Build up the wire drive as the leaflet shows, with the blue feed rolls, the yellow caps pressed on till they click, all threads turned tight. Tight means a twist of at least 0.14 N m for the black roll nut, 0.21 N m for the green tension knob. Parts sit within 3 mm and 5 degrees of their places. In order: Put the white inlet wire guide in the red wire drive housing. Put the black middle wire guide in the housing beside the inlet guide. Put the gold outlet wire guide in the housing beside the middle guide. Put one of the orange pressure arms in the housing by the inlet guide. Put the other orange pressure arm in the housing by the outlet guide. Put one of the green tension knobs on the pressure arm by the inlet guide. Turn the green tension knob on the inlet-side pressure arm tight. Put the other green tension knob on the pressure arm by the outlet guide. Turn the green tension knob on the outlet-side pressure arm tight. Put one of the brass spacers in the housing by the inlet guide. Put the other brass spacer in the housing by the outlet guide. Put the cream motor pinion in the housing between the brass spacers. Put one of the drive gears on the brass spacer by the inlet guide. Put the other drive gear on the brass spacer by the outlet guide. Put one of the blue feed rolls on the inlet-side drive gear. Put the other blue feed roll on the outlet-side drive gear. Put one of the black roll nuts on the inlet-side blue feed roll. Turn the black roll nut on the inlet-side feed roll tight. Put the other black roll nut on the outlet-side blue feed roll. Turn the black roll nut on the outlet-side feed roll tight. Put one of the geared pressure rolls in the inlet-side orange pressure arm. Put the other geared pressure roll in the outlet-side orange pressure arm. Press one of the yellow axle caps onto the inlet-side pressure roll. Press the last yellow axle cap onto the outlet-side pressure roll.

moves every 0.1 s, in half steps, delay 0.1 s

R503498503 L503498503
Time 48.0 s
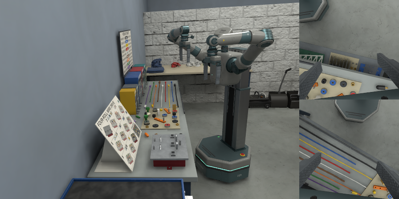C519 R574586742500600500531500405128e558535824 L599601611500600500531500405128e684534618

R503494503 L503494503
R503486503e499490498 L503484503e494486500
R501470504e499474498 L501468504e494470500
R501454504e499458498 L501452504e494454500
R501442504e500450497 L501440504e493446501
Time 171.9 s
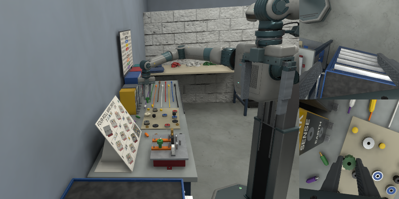C519 R488639651500600500598500517029e561559692 L578564401500600500530500405128e663497407

R511490436499426498500
R512492437499424498500
R512492437500424500500
R512492437498424501500
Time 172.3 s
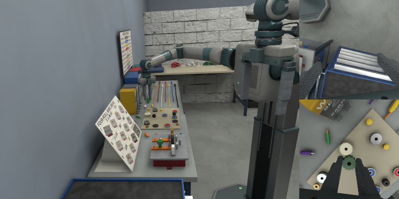C519 R489638640500600500582499558029e557557689 L578564401500600500530500405128e663497407

R511492438498424501500
R511492438497424500500
R509492437500424500500
R511492438500426500500e467492468
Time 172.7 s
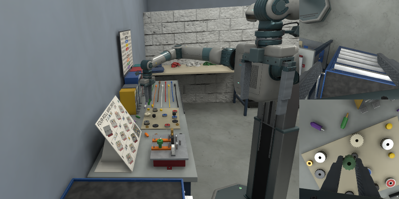C519 R491637629500600500548500588029e553557685 L578564401500600500530500405128e663497407

R511492436500426500500e469490466
R511492438500426500500e470488468
R512492437500424500500
R511488438500424500500
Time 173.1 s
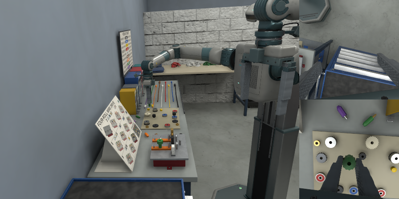C519 R492636618500600500506500600029e548555680 L578564401500600500530500405128e663497407

R511492438499424498500
R511492438497424500500
R511492438497424500500
R511492438498424501500
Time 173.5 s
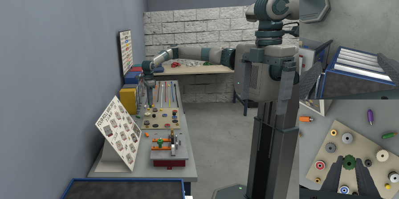C519 R494635607500600500461500592029e543555675 L578564401500600500530500405128e663497407

R511492438500424500500
R511492438500424500500e469494458
R511492438500424500500e470490455
R512492437500426500500
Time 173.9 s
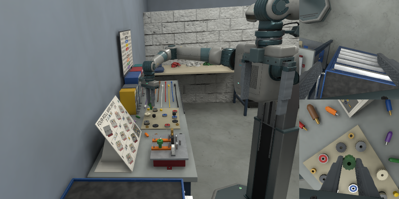C519 R495634597500600500425500566029e538554668 L578564401500600500530500405128e663497407

R511492438498426501500
R511490438498424501500
R511492438500424500500
R512492440500424500500
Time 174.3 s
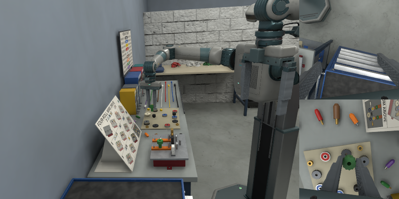C519 R496633586500600500404500527029e534554661 L578564400500600500530500405128e663497407

R511492438500424500500
R511492438500424500500e476492450
R512494440500424500500
R512492440500424500500
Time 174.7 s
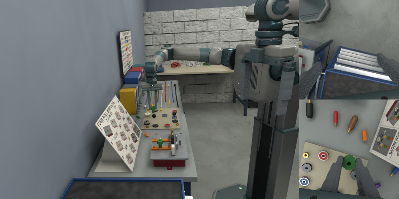C519 R498632575500600500402500482029e530553652 L578564400500600500530500405128e663497407

R509492440498426501500
R509492440498426501500
R509492440500424500500
R511492438500424500500
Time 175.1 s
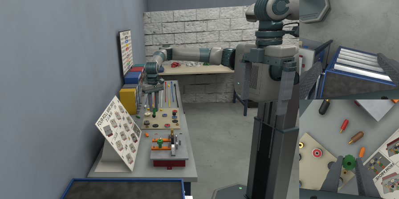C519 R499631565500600500419500441029e526553644 L578564400500600500530500405128e663497407

R511492438500424500500e482494442
R512492440500424500500
R512492440500424500500
R512492440498424501500
